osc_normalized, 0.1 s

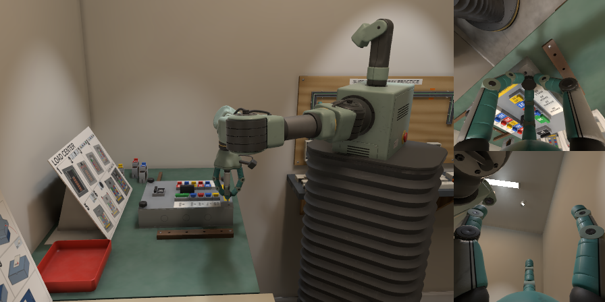R 205 -202 345, -1 15 99, 90 -43 7, 142, tips 0 -82 147, 71 41 147, -71 41 147. L 347 368 116, 0 0 -100, -52 85 0, 20, tips 0 17 146, 16 -9 146, -16 -10 146. Base. Camera -332 1317 604, 56 -78 -29, -81 -59 1

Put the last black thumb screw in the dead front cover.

[0.000, 0.000, 0.000, 0.000, 0.000, 0.000, -1.00, 0.000, 0.000, 0.000, 0.000, 0.000, 0.000, 0.000, 0.000, 0.000, 0.001, -0.005, -0.007, 0.000, -0.004, 0.009, 0.92, 0.000, 0.000, 0.000, 0.000, 0.000, 0.000, 0.000, 0.000, 0.000, 0.000, 0.000, 0.000]
